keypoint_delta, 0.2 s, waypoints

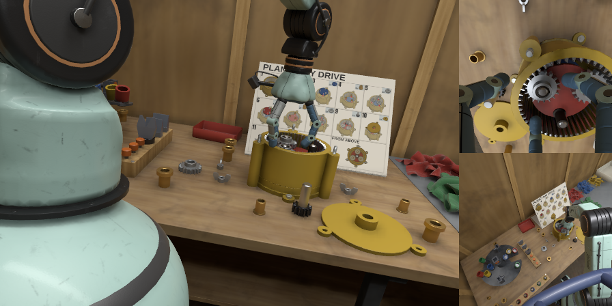R 153 212 701, -1 100 0, 66 1 75, 76, tips 0 -45 147, 40 23 147, -40 23 146. Base. Camera 342, 4 35 94, 99 -12 0

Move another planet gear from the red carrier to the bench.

R500522500503500503497500496t500503500i497498500m503498500 B500500500
